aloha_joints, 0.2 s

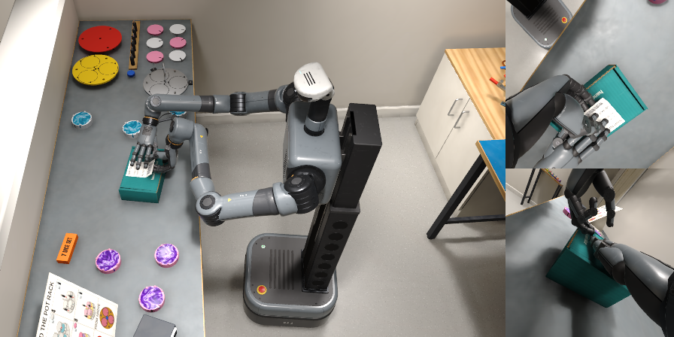R joints 44 30 -18 61 91 -78 -71, 662 -150 878, 6 30 -95, 13 94 31, 28, tips 58 103 74, 33 142 97, 6 153 101, -22 143 98. L joints 69 20 -69 90 47 -91 -104, 622 -55 959, 87 1 -49, 49 -10 86, 31, tips 15 -20 124, 25 -68 126, 6 -67 126, -13 -40 67. Torso joints 658. Base. Camera 264 1069 2408, -2 -62 -79, -100 -4 5
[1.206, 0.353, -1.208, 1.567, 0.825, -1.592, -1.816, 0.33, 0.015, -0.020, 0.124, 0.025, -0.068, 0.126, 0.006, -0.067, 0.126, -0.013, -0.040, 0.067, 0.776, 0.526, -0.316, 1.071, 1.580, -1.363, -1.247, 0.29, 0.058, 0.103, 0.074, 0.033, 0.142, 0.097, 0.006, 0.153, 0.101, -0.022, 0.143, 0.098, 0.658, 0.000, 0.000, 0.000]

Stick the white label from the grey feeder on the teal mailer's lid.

[1.198, 0.362, -1.207, 1.598, 0.824, -1.608, -1.802, 0.33, 0.015, -0.020, 0.124, 0.025, -0.067, 0.125, 0.006, -0.067, 0.125, -0.013, -0.041, 0.067, 0.794, 0.519, -0.353, 1.042, 1.542, -1.367, -1.235, 0.14, 0.058, 0.103, 0.074, 0.032, 0.135, 0.104, 0.006, 0.143, 0.111, -0.021, 0.137, 0.104, 0.657, 0.000, 0.000, 0.000]
